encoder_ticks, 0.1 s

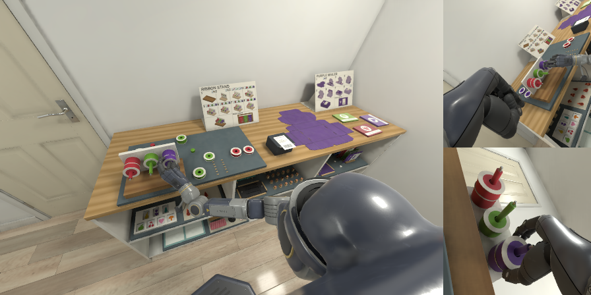R joints 41 33 -97 72 -110 -55 92, 612 -87 126, 97 -26 1, 17 68 72, 57, tips 15 8 125, 24 80 126, 6 80 126, -10 43 56, -22 42 50. L joints 69 66 -28 87 104 -103 -38, 438 344 348, 24 -35 -91, -52 74 -42, 0, tips 21 -44 80, 18 -47 124, 6 -44 74, -10 -40 66, -22 -39 60. Torso joints 585. Base. Head -33 42. Camera 103 -44 633, 62 -40 -67, -54 -84 0
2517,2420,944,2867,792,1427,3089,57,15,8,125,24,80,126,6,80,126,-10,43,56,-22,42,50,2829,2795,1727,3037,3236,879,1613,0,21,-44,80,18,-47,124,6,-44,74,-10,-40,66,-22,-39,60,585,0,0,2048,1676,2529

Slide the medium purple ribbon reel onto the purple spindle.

2512,2419,947,2861,792,1420,3099,59,15,7,125,24,83,126,6,82,126,-10,43,56,-22,42,50,2829,2795,1726,3037,3236,879,1613,0,21,-44,81,17,-48,124,6,-43,74,-10,-40,66,-22,-39,60,585,0,0,2048,1676,2529
